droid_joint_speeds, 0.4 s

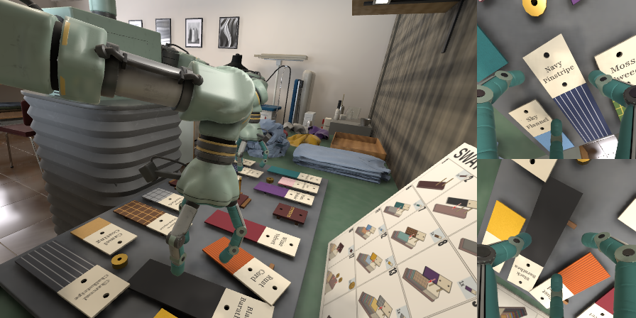R joints 88 35 -100 92 -134 110 110, 528 -245 68, -3 -23 -97, -3 97 -23, 74, tips 0 -45 147, 39 23 147, -39 23 147. L joints 78 49 -90 121 -135 104 -50, 413 216 50, 0 0 -100, 0 -100 0, 92, tips 0 54 146, 47 -27 147, -47 -27 146. Torso joints 346. Base. Camera 693 -482 330, -39 86 -34, 90 44 8

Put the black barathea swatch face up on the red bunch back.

[-0.15, 0.18, 0.25, -0.26, 0.28, -0.36, -0.44, 0.47, 0.000, 0.000, 0.000, 0.000, 0.000, 0.000, 0.000, 0.000, 0.000, 0.00, 0.00, 0.00, 0.00, 0.00, 0.00, 0.00, 0.35, 0.000, 0.000, 0.000, 0.000, 0.000, 0.000, 0.000, 0.000, 0.000, 0.000, 0.000, 0.000, 0.000]
